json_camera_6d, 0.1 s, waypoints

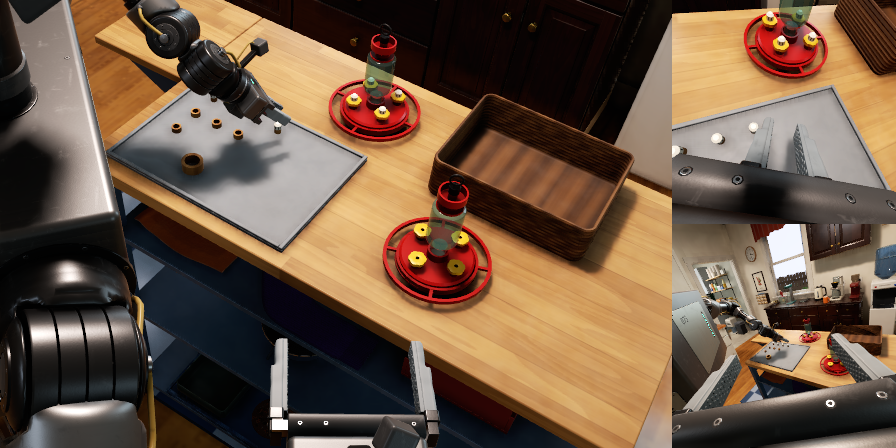R 12 119 714, -4 -70 72, 100 3 8, 110. L -109 -214 1542, 57 27 78, 46 68 -57, 26. Camera 1985, 7 -67 -74
{"right": {"position": [0.012, 0.119, 0.714], "rotation": [0.081, -0.717, -0.692, 0.996, 0.030, 0.085], "gripper": 0.110}, "left": {"position": [-0.109, -0.214, 1.542], "rotation": [0.683, -0.683, -0.259, 0.460, 0.678, -0.573], "gripper": 0.026}}

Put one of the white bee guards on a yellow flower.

{"right": {"position": [0.013, 0.119, 0.713], "rotation": [0.081, -0.716, -0.693, 0.996, 0.029, 0.087], "gripper": 0.110}, "left": {"position": [-0.136, -0.225, 1.574], "rotation": [0.652, -0.717, -0.246, 0.518, 0.659, -0.545], "gripper": 0.026}}
